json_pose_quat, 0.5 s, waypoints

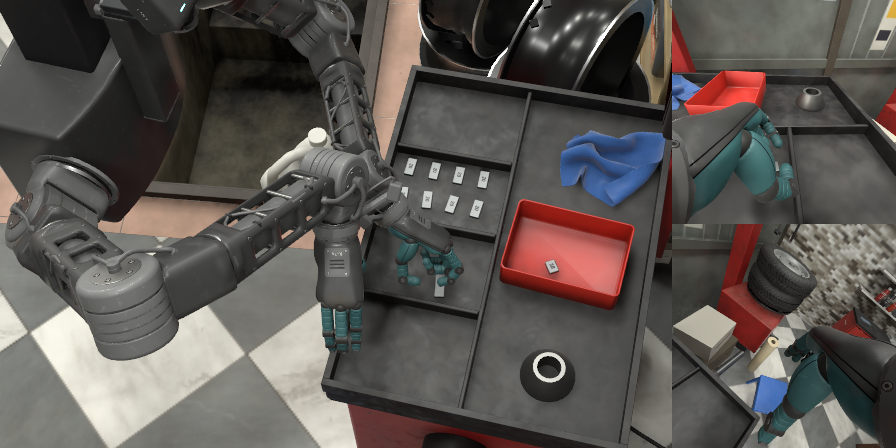R 454 -196 284, 0 0 -100, 26 -97 0, 96, tips 15 -12 123, 21 106 124, 4 106 125, -13 107 122. L 519 -28 51, 15 -56 -82, -96 -26 0, 15, tips 17 -26 106, 17 -68 108, 7 -44 74, -10 -40 66. Base. Camera 751 -812 1755, -21 44 -87, 95 29 -9
{"right": {"position": [0.454, -0.196, 0.284], "rotation": [0.001, -0.992, -0.130, 0.000], "gripper": 0.096, "thumb": [0.015, -0.012, 0.123], "index": [0.021, 0.106, 0.124], "middle": [0.004, 0.106, 0.125], "ring": [-0.013, 0.107, 0.122]}, "left": {"position": [0.519, -0.028, 0.051], "rotation": [0.184, 0.758, -0.579, 0.239], "gripper": 0.015, "thumb": [0.017, -0.026, 0.106], "index": [0.017, -0.068, 0.108], "middle": [0.007, -0.044, 0.074], "ring": [-0.010, -0.040, 0.066]}, "base": [0.000, 0.000, 0.000]}

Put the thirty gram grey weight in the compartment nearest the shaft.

{"right": {"rotation": [0.000, -0.992, -0.130, 0.000]}, "left": {"position": [0.526, 0.005, 0.021], "rotation": [0.167, 0.748, -0.610, 0.199]}}
